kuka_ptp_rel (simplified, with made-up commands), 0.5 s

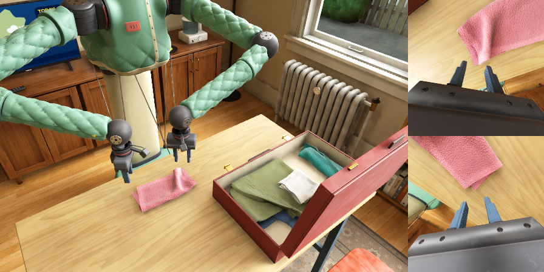R joints 79 65 -102 117 76 -73 1, 619 -361 115, 0 0 -100, 80 -60 0, 37. L joints 80 15 -104 99 78 -75 46, 647 -135 97, 0 0 -100, -66 -75 0, 40. Torso joints 765. Base. Camera 1410 -603 939, -62 47 -63, 60 80 1

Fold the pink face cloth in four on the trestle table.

R: PTP_REL {A1 -2.37, A2 -1.05, A3 1.45, A4 1.12, A5 -1.97, A6 -0.26, A7 21.28}
R: GRIP(33.9)
